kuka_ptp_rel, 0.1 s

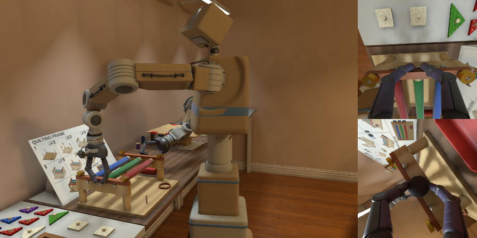R joints 39 37 -106 104 33 -12 -107, 363 -25 113, 58 76 -28, -56 12 -82, 36, tips 0 -24 144, 0 29 146. L joints 98 34 -122 82 -63 10 -55, 439 329 130, 0 0 -100, 98 -22 0, 14, tips 0 16 146, 0 -15 146. Torso joints 586. Base. Camera -51 1306 548, 17 -97 -18, -98 -17 -3

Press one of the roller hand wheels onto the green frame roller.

R: PTP_REL {A1 -0.04, A2 -0.53, A3 0.13, A4 -0.26, A5 -0.07, A6 -0.29, A7 -0.03}
R: GRIP(21.3)
L: PTP_REL {A1 -0.03, A2 -0.11, A3 0.12, A4 0.23, A5 -0.05, A6 -0.13, A7 0.32}
L: GRIP(14.4)
